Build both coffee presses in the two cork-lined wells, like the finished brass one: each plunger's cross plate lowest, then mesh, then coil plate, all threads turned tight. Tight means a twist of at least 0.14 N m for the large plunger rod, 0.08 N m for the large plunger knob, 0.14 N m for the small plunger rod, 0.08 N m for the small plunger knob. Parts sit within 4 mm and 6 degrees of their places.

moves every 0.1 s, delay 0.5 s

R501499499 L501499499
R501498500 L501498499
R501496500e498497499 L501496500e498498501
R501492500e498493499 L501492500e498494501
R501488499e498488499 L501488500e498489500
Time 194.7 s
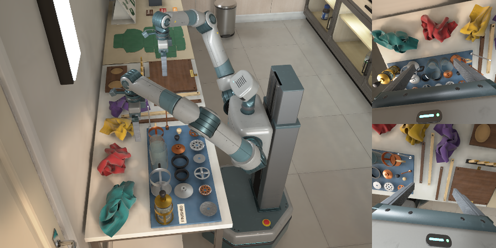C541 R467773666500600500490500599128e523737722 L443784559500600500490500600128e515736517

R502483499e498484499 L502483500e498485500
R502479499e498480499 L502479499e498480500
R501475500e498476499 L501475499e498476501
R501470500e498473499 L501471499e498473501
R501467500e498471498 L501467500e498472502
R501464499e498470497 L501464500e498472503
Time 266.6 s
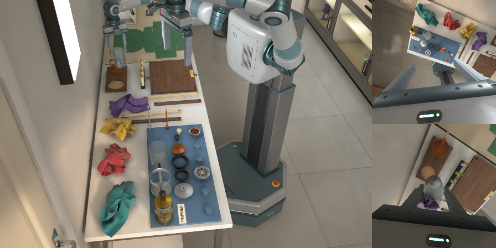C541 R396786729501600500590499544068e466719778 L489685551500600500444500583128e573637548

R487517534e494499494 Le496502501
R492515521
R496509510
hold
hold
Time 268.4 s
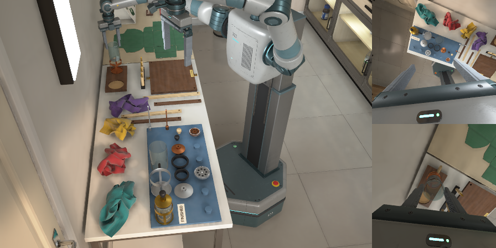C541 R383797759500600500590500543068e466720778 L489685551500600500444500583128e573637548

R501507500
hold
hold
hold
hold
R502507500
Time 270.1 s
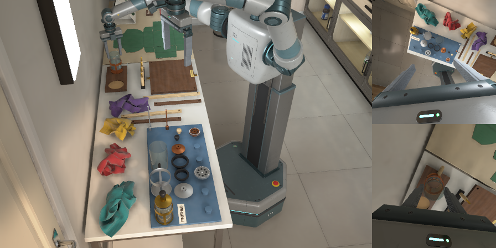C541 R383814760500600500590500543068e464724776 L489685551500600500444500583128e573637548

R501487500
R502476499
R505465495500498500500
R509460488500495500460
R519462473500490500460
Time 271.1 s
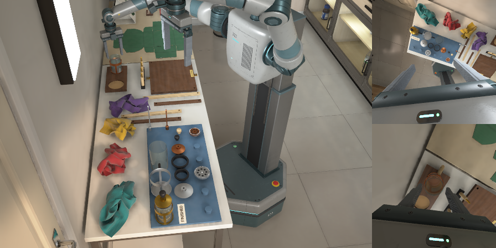C541 R384811758500600500589500545068e466723777 L489685551500600500444500583128e573637548

R541494438499475499500
R541494437499475499500e491495492 Le498501501
R541495437499476499500
R542496437499476499500
R542497437500476499500
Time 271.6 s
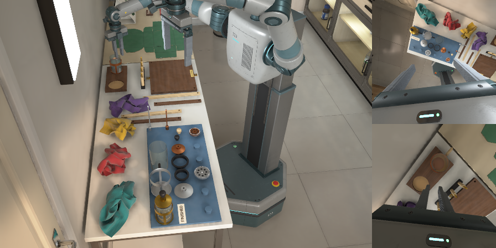C541 R397801737499600501573500569028e470722781 L489685551500600500444500583128e573637548

R542498437500475499500
R541498438500475500500
R541498438499475500500e474493469
R541497438499476500500e472489464
R542497438499476499500e470491460
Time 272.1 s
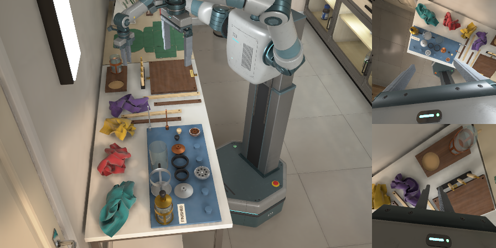C541 R411799715499600500549500587028e467721779 L489685551500600500444500583128e573637548

R541497437499476499500e469492455
R541497437499475499500e469492451
R541498438500475499500
R542498438500475500500
R542498438500476500500
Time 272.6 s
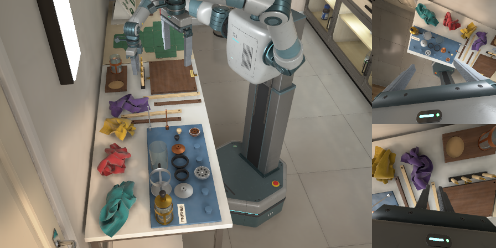C541 R429799688499600500514500599028e456718765 L489685551500600500444500583128e573637549

R542499438499476500500e474494432
R541499438499476499500e477494430
R541500438499476499500e481495425
R541501438500476499500e484497423
R540503440500476500500
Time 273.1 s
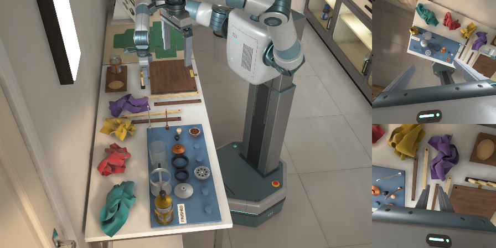C541 R443798666500600500483500599028e446715749 L489685551500600500444500583128e573637549

R536504446499479500500
R531506454499482500500
R523507467499487500500
R516508478499491500500
R509506488
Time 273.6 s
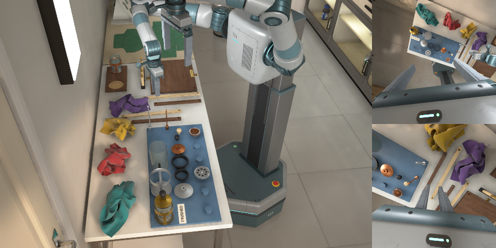C541 R460799639500600500449500586028e436713715 L489685551500600500444500583128e573637549

hold
hold
hold
hold
hold
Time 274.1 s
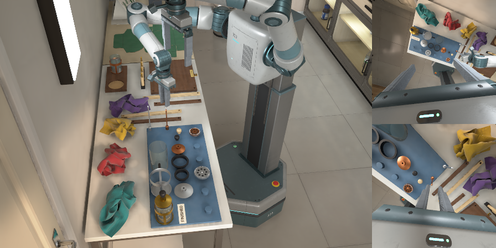C541 R470801624500600500432500574028e435715698 L490685551500600500444500583128e573637549

R501500501
R500500502
hold
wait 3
R501509500
R501519500501500500500
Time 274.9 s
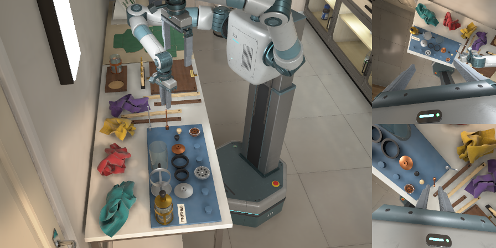C541 R471802623500600500432500573028e435715697 L489685551500600500444500583128e573637549

R501530500e499519494
R501535500e499521493
R501536500e500521494
R501533501e500519496
R501526501
